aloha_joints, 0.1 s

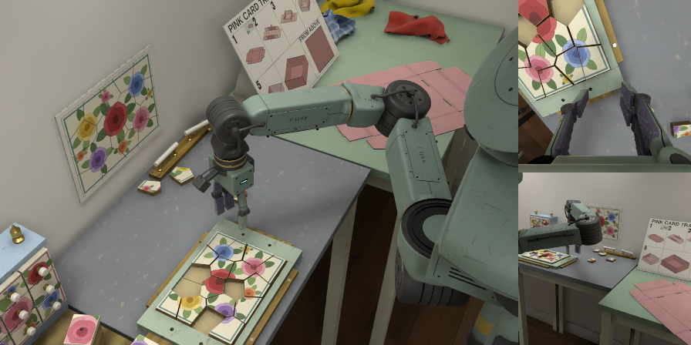R joints 67 100 -77 115 -75 97 -16, 648 -60 63, -1 0 -100, 92 -40 -1, 53. Torso joints 568. Base. Camera 176 680 976, 36 -65 -67, -88 -48 -1
[1.171, 1.740, -1.346, 2.011, -1.311, 1.699, -0.287, 0.44, 0.568, 0.000, 0.000, 0.000]

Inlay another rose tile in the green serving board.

[1.195, 1.717, -1.383, 1.875, -1.375, 1.707, -0.299, 0.44, 0.569, 0.000, 0.000, 0.000]
